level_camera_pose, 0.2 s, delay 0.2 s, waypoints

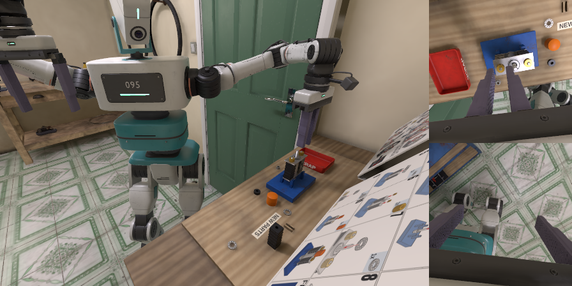R -446 151 504, 0 100 0, -100 0 6, 128. L 276 295 542, 0 100 0, -80 0 -60, 21. Camera 1309, -1 48 88, 100 2 0
R389538376500600500400500506128 L569574385500600500420500440021

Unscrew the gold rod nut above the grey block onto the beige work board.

L569580386500600500421500438021
